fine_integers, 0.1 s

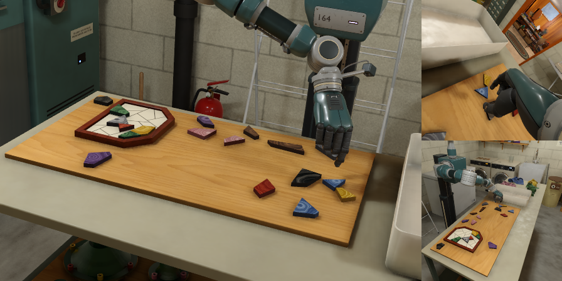R 478 115 76, 0 0 -100, 86 52 0, 22, tips 15 21 125, 15 73 125, 6 44 74, -10 40 66, -22 39 60. Base. Camera 1687 278 656, -85 -32 -43, -38 92 7
47847,11510,7628,-15449,-27343,-61,2248,1463,2081,12459,1527,7283,12523,634,4376,7394,-984,3991,6604,-2156,3906,5965,0,0,0

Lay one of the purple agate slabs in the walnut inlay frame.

47226,9954,7603,-18039,-25795,-23,2277,1472,2052,12461,1520,7292,12520,629,4373,7402,-984,3990,6611,-2135,3908,5976,-7,-4,0
